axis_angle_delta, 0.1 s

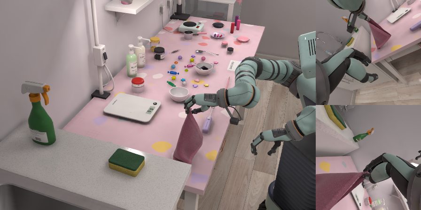R 782 -62 209, 31 -50 -81, 80 -32 50, 0, tips 11 33 103, 17 45 104, 4 45 104. L 622 152 143, 12 -15 -98, -89 42 -17, 36, tips 13 -15 104, 17 -64 105, 3 -64 105. Camera 1295 818 917, -34 -76 -56, -92 40 1

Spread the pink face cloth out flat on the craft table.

right position: 0.1 -2.2 -2.3; rotation: 0.75 0.65 0.15 3.4; gripper: 0.0; thumb: 0.3 1.2 -0.5; index: 0.0 -0.7 -0.3; middle: 0.0 -0.4 -0.2
left position: 0.0 0.0 -0.1; rotation: 0.43 0.75 0.51 0.1; gripper: 3.6; thumb: 0.0 0.0 0.0; index: 0.0 0.0 0.0; middle: 0.0 0.0 0.0
